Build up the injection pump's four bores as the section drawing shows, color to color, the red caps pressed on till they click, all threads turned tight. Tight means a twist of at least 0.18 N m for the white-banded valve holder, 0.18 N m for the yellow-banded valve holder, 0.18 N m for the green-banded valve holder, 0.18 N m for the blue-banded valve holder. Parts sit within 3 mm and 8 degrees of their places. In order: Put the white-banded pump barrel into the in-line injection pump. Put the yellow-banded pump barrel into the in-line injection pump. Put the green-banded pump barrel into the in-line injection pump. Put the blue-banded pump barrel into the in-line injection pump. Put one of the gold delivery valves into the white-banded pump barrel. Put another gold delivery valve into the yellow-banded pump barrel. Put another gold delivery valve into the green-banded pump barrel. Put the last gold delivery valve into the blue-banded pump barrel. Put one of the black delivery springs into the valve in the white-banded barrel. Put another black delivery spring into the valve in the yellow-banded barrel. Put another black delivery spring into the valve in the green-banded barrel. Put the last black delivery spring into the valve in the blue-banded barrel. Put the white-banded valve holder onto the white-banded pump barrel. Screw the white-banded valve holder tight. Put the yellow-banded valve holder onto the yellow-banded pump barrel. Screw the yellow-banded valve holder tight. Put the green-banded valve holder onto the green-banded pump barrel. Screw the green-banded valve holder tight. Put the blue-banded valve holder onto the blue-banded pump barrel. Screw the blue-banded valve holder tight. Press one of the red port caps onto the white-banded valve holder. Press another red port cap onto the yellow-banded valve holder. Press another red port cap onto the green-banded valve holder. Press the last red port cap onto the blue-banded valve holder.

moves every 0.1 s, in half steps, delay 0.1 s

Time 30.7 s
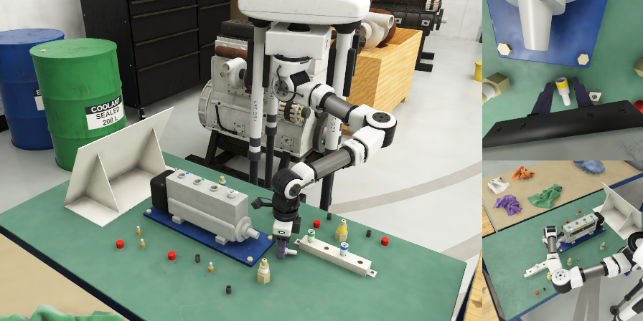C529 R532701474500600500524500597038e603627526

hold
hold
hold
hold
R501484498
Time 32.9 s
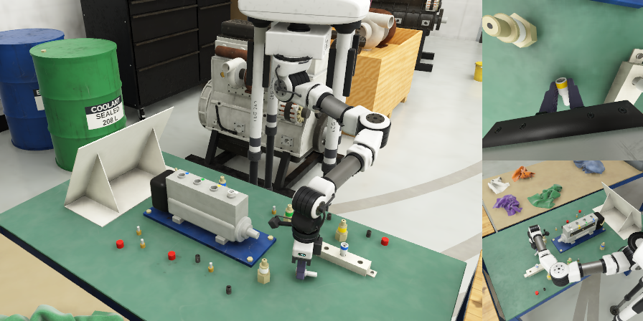C529 R543699452500600500524500597019e597626521

R502508501
R500506500
R500500500
hold
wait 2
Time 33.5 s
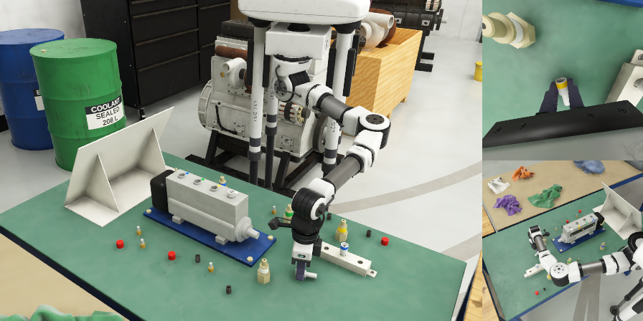C529 R543700452500600500524500597019e597626521

hold
hold
R500500500500500500519
hold
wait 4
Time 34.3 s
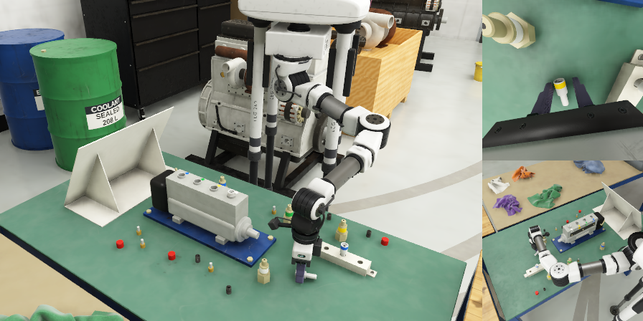C529 R543700452500600500524500597038e597626521

hold
R500492500499500497500
R498478499497500492500
R496470500493500477500
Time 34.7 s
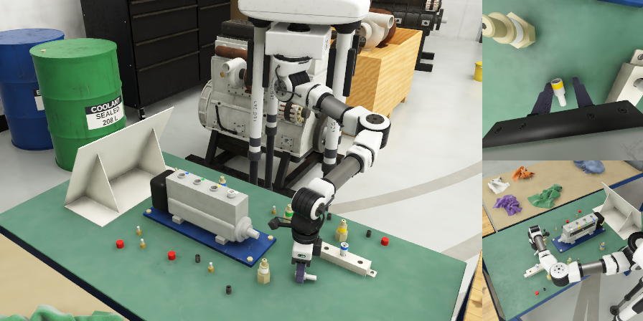C529 R543699452502600499524500597038e597624521

R495470502489500457500
R493472501489500448500
R496474500488500450500
R496480500489500462500
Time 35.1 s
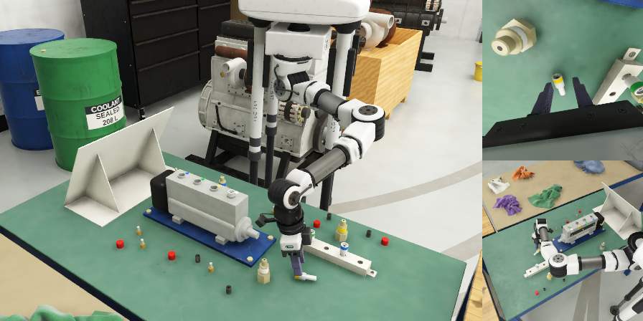C529 R542693452532594492524500597038e586614513

R497486501492500474500
R499492502497500483500
R499496502500500491500
R498498499
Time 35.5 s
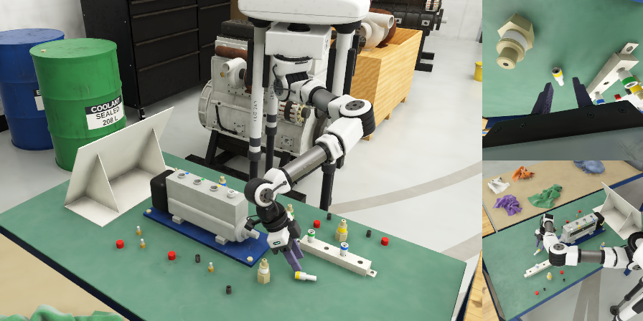C529 R541690452548587488524500597038e580612511

hold
hold
hold
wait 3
R504512495
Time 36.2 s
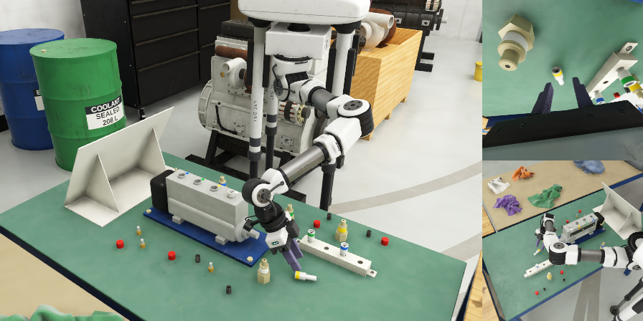C529 R541690452549587488524500597038e580612511

R507526490
R506534487
R505534489
R503528493
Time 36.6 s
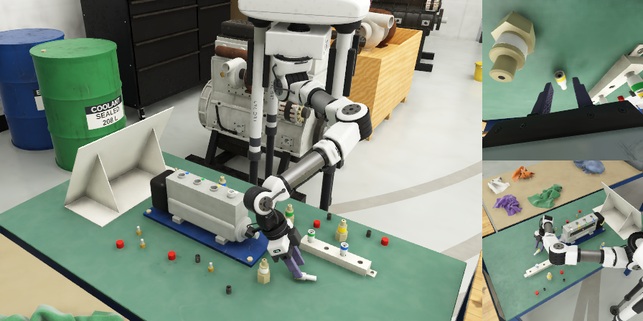C529 R542696450549587488524500597038e579615510

R501520498
R500512500
hold
hold
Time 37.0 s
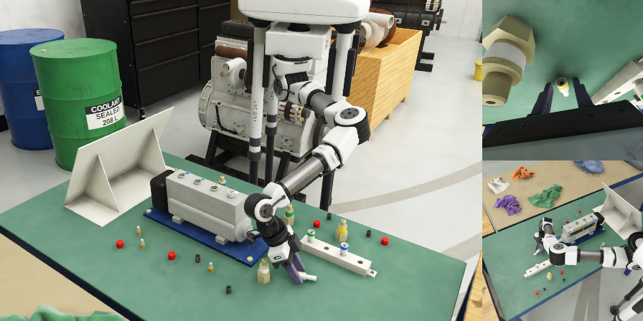C529 R543699450549587488524500597038e578617510

R500500500500500500462
hold
hold
hold
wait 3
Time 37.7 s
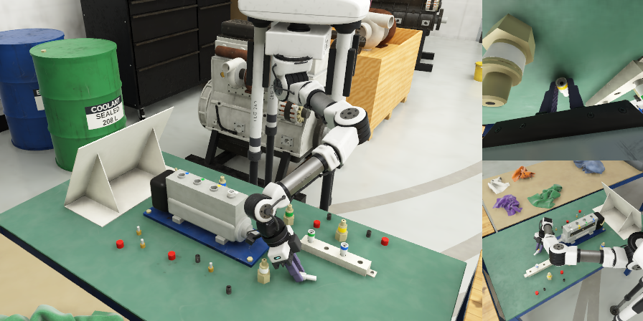C529 R543699450549587488524500597019e578617510

hold
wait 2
R500488500501500503500
R503474499502500510500
R503464499506500529500
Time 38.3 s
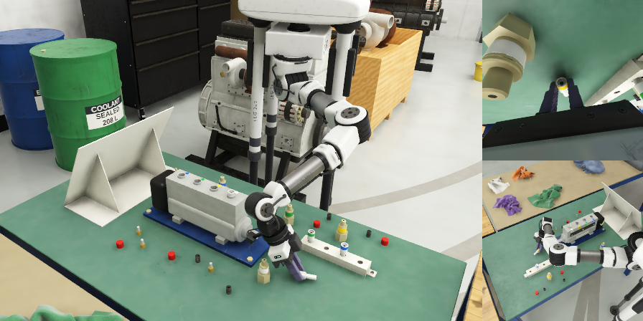C529 R543697449546588489524500597019e580615511

R502462501511500547500e571502533
R502458501514500555500e576516541
R502458501515500558500
R503458499515500558500
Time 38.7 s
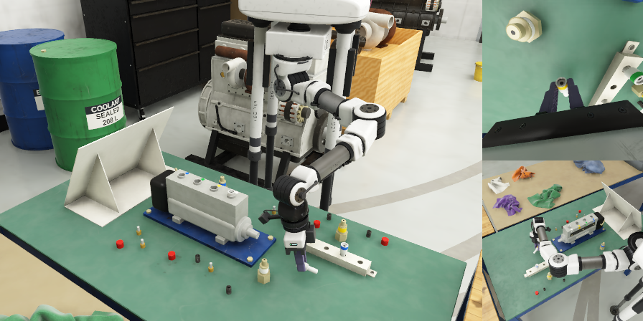C529 R543688450509600497524500597019e595617519

R503460499516500556500
R510470498516500556500
R514484498515498558500
R512502499515498558500
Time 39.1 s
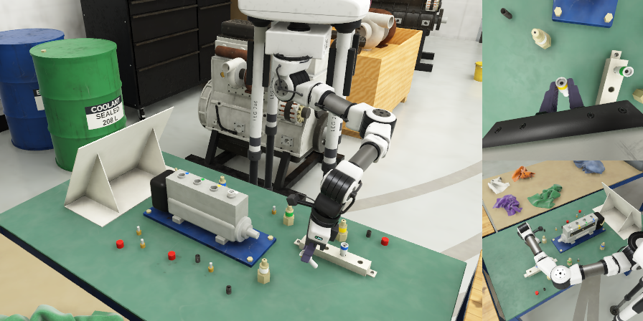C529 R545681449467594508524500597019e603626526

R507516499514500555500
R504522500514500555500
R506522501514500555500
R504520500514500551500
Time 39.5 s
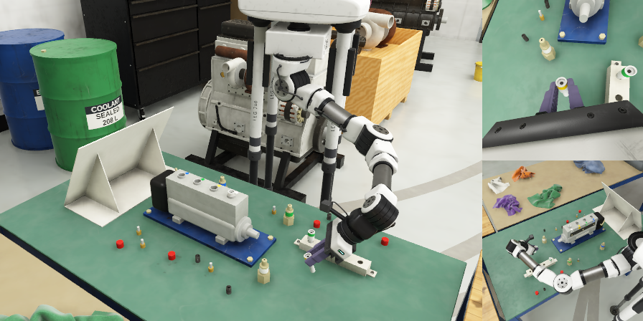C529 R547685449431570517524500597019e601641528

R504518502511500543500
R502516501508500530500
R504514500504500515500
R502510501502500505500
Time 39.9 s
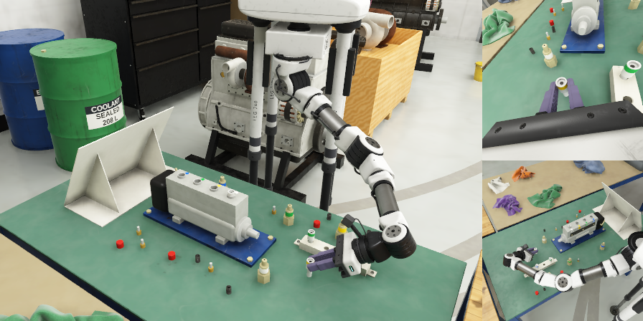C529 R547688449416551521524500597019e595648526

R500506500
hold
R500502500
hold
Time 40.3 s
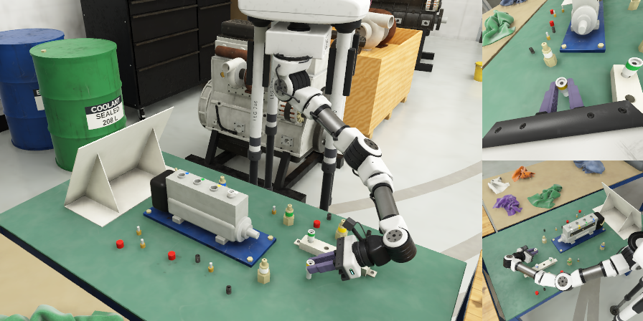C529 R548689449416550521524500597019e595648526

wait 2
R500502500
R500506500
R500508500
R500508500
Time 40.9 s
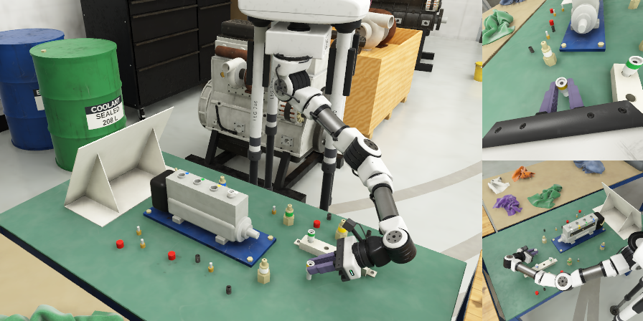C529 R548690449416550521524500597019e594648526

R500500500
hold
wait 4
R500500500500500500516
hold
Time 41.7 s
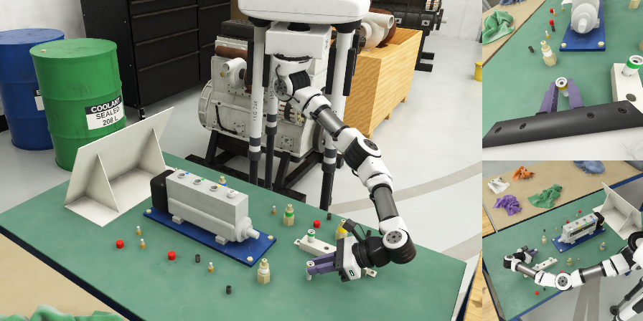C529 R548690449416550521524500597019e594648526

hold
R500498500502500501500
R508484497
R516468494499500497500
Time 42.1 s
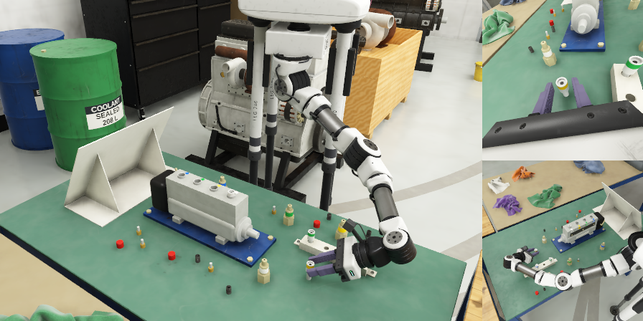C529 R548689449416550521524499597035e594648526

R520458494496500489500
R518458495493500477500
R510472498490500460500
R500488500487500448500
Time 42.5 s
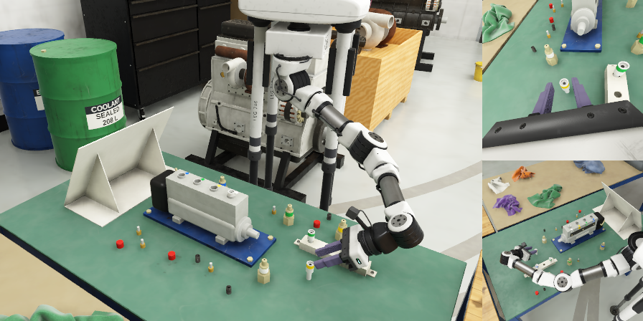C529 R552681448426565518524500597035e600640527

R496498500485500442500
R493500501485502442500
R493502501485502442500
R490504502485500442500
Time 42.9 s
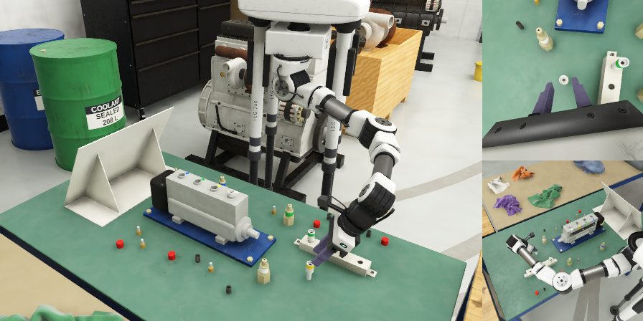C529 R550681448461592510524500597035e604628527

R492504503485500447500
R493504501488500455500
R496502500491500467500
R497502501494500480500
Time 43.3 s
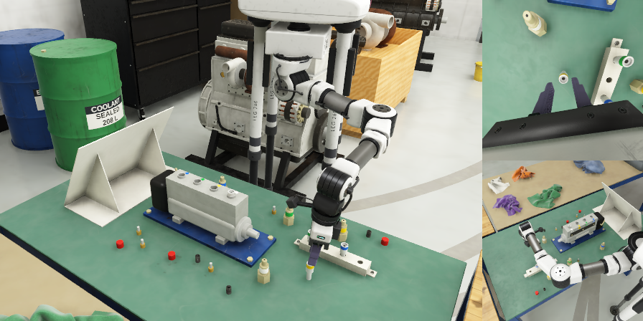C529 R549682449494600501524500597035e600618523

R497500501497500488500
hold
R500500500
hold
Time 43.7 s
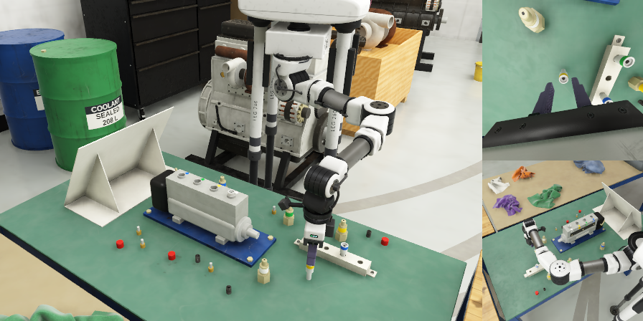C529 R548682449500600500524500597035e599616522

hold
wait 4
R499514502
R497526503
R497528503
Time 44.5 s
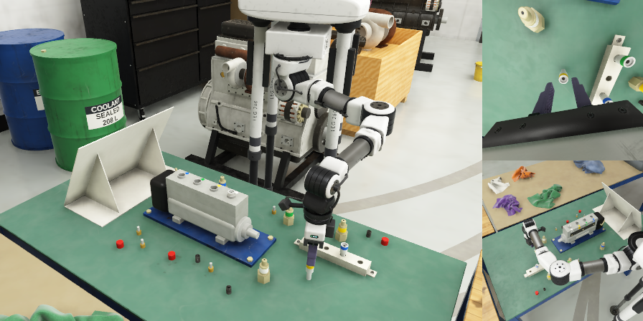C529 R548684449500600500524500597035e599618522

R499522502
R499514502
R500506500
R500502500
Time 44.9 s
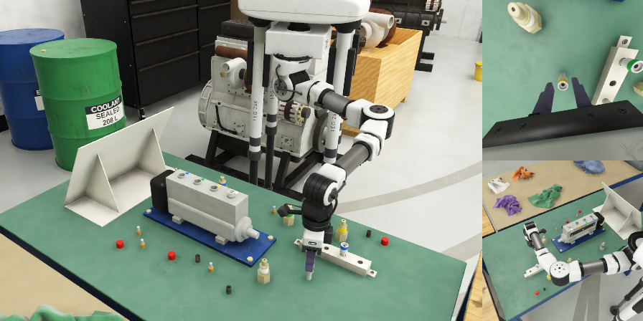C529 R548688450500600500524500597035e599619522

R500502500501500498465
R500500500
R500500500500500500500
hold
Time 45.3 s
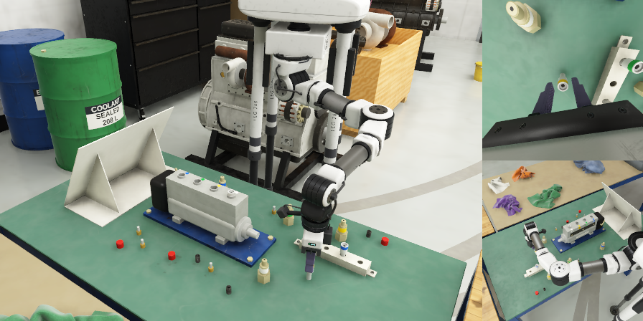C529 R548689449501600500524499597035e599619522

R500500500
hold
hold
hold
R500480500
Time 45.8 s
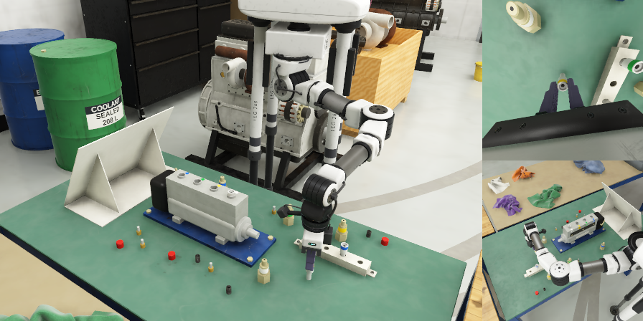C529 R548689450500600500524500597019e599619522

R500456500
R500426500
R496404505
R475402517
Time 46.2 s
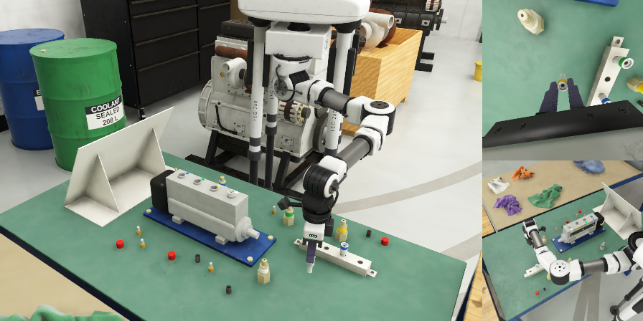C529 R548677450500600500524500597019e600612522

R454414534
R435434549
R424450560
R418460563
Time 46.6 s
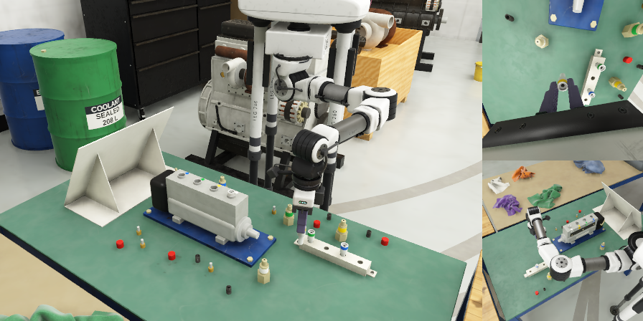C529 R537660458501600500524500597019e598603522

R418462563
R418460563
R419460562
R418460563
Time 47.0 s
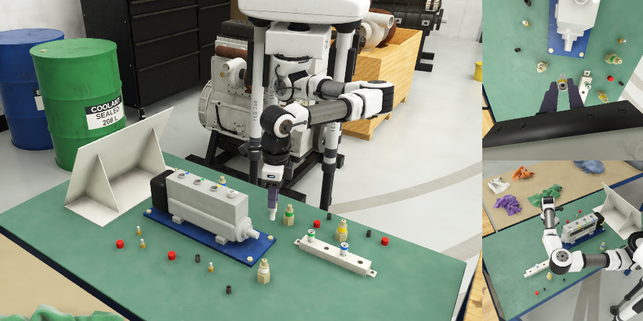C529 R518652472501600500524500597019e592597519

R418460563
R419460562
R418460563
R418460563
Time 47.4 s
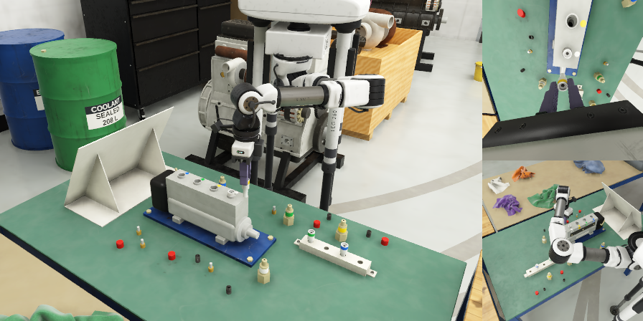C529 R500643485501600500524500597019e582591515

R421468561
R438496549
R456526533
R476536518
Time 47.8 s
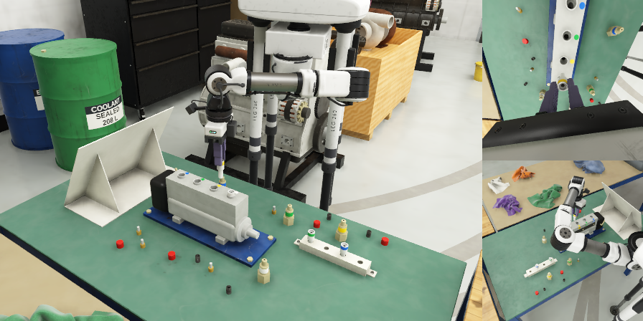C529 R485640497501600500524500597019e572588512

R493530506
R500516500
R502508501
hold
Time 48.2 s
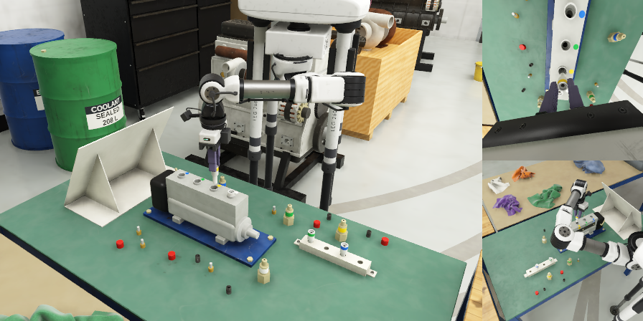C529 R483645498500600500524500597019e571590511

R500500500
hold
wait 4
R496506500
R493514501
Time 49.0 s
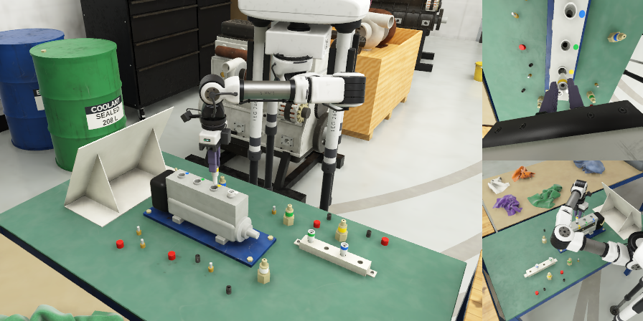C529 R483646498500600500524500597019e571591511

R495524502
R497530501499500502500
R500532500
R500530500
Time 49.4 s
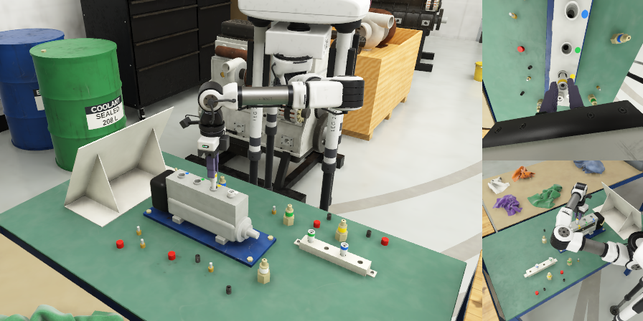C529 R482652498500600500524500597019e571594510

R500528500e500520496
R500526500
R500522500
R500516500
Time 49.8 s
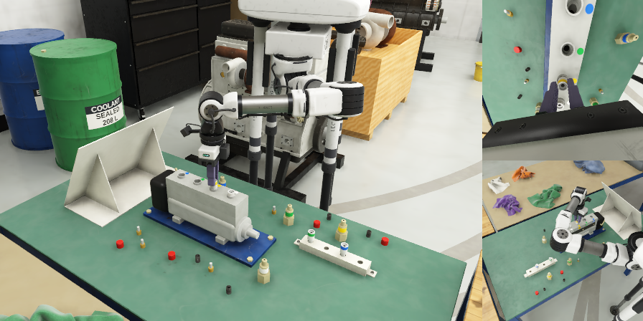C529 R482658498500600500524500597019e571597509

R500514500
R500512500
R500508500
R500504500
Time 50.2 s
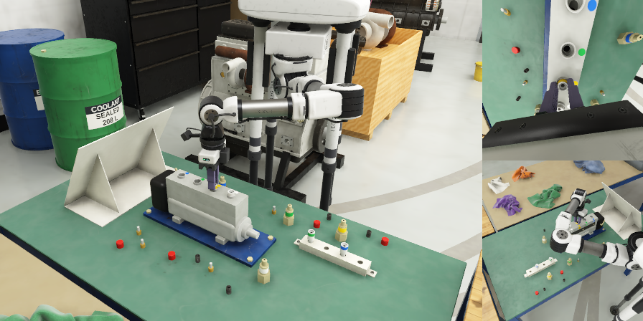C529 R482660498500600500524500597019e571598509

hold
hold
R500502500500500500516
hold
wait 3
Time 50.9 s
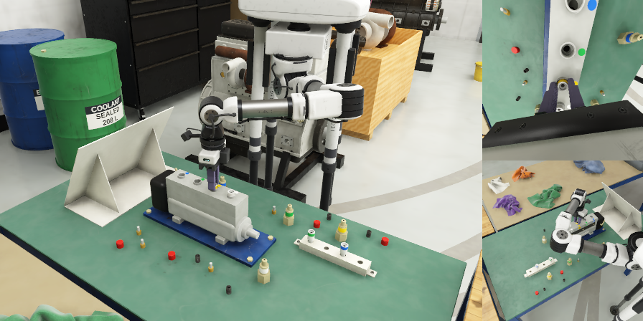C529 R482660498500600500524500597035e571598509

hold
R500500500
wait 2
R500482500
R504464500
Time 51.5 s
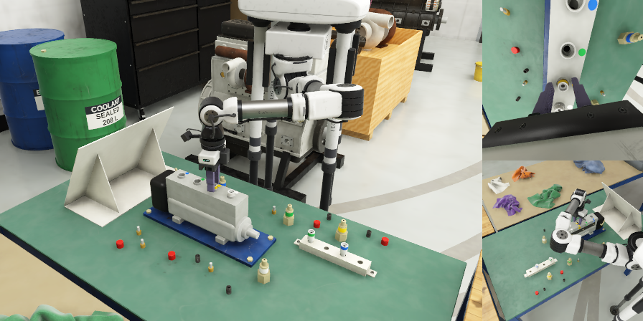C529 R482659498500600500524500597035e571598509

R528458493
R553464485
R576488478
R591514476
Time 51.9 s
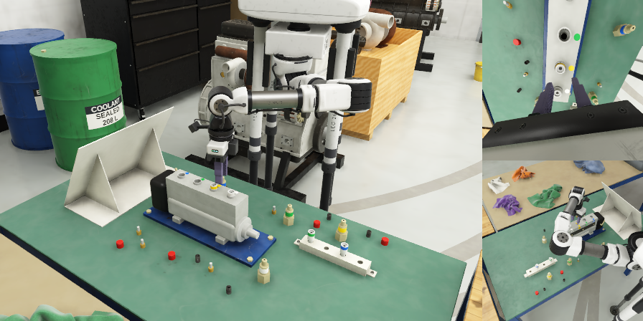C529 R493652496500600500524500597035e580595513

R597528476
R598530475
R598528475
R598528475
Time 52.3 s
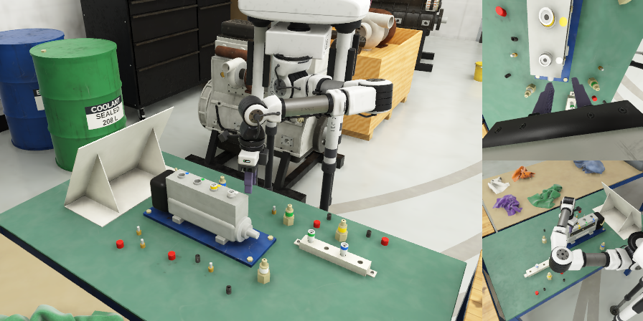C529 R514659490499600500524500597035e598599522

R598528475
R598528475
R598528475
R597530476
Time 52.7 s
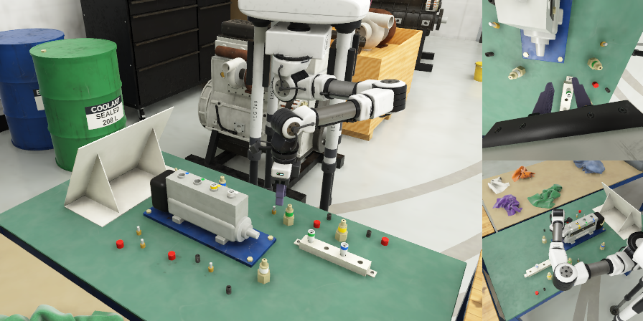C529 R535665485500600500524500597035e611603534

R591538476
R581548478e533530537
R552554487e520532523
R525554494e509534509
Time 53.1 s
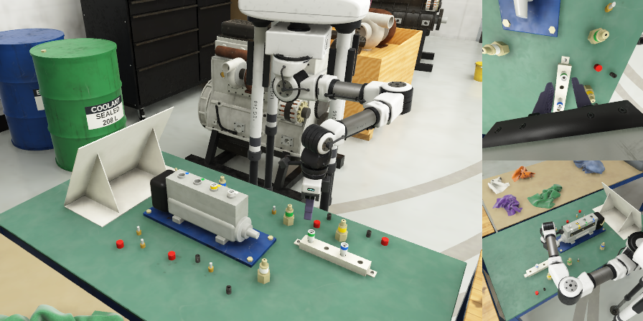C529 R552675481499600500524500597035e618609541

R508542497e502520501
R502530501e497510497
R500516500e502508496
R498506499
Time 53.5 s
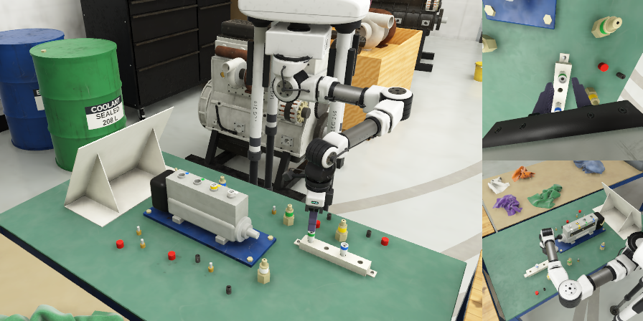C529 R553681481500600500524500597035e618613541

hold
hold
hold
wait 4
R500514500
